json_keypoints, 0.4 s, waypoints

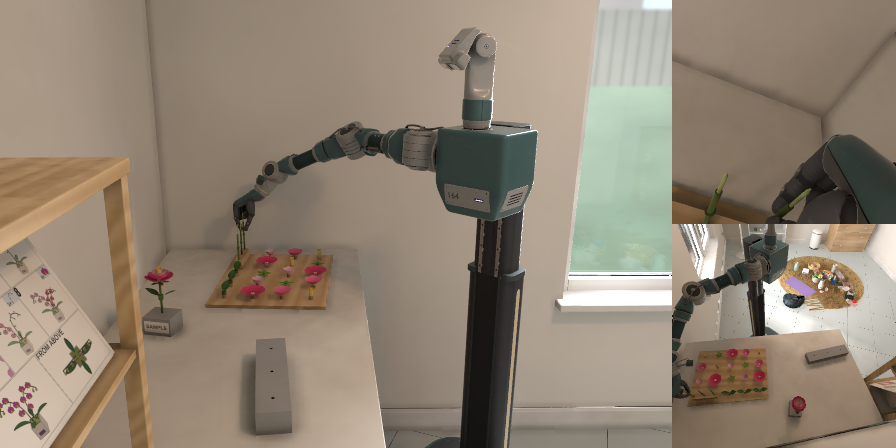R 197 -831 123, 17 11 -98, 56 -83 0, 0, tips 15 39 124, 16 56 125, 6 44 66, -10 41 59, -22 40 53. Base. Camera 1376 856 727, -67 -69 -28, -72 69 0
{"arm": {"points": [177.0, -845.0, 240.9, 191.6, -823.1, 123.4, 202.7, -839.7, 123.4], "thumb": [15.1, 38.9, 124.2], "index": [16.1, 55.7, 125.1], "middle": [6.4, 44.0, 65.7], "ring": [-9.7, 41.0, 58.8], "little": [-21.5, 40.3, 53.4]}, "base": [0.0, 0.0, 0.000]}

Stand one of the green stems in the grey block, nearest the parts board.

{"arm": {"points": [180.9, -841.3, 326.1, 191.2, -821.1, 207.9, 202.4, -837.7, 207.7], "thumb": [15.9, 43.2, 122.9], "index": [17.1, 50.8, 123.1], "middle": [6.3, 43.9, 66.2], "ring": [-9.7, 42.1, 59.0], "little": [-21.2, 40.5, 53.4]}}
